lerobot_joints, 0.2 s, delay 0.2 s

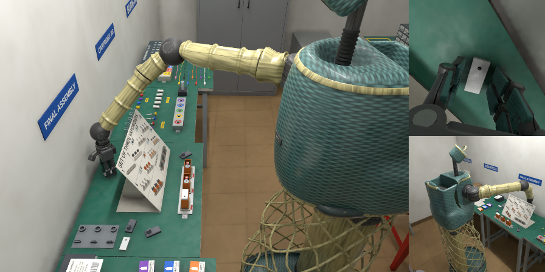R joints 94 32 36 66 -58 -46 -10, 868 -393 24, 0 1 -100, 49 -87 -1, 46. Torso joints 813. Base. Camera 535 809 1104, -9 -79 -60, -99 11 0
{"j1.pos": 93.7, "j2.pos": 32.2, "j3.pos": 35.6, "j4.pos": 66.0, "j5.pos": -58.1, "j6.pos": -45.5, "j7.pos": -10.5, "grip.pos": 41, "t1.pos": 812.7, "forward.pos": 0.0, "left.pos": 0.0, "turn_left.pos": 0.0}

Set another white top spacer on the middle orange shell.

{"j1.pos": 93.6, "j2.pos": 32.0, "j3.pos": 35.2, "j4.pos": 66.2, "j5.pos": -58.5, "j6.pos": -44.8, "j7.pos": -10.0, "grip.pos": 18, "t1.pos": 812.7, "forward.pos": 0.1, "left.pos": 0.0, "turn_left.pos": 0.0}
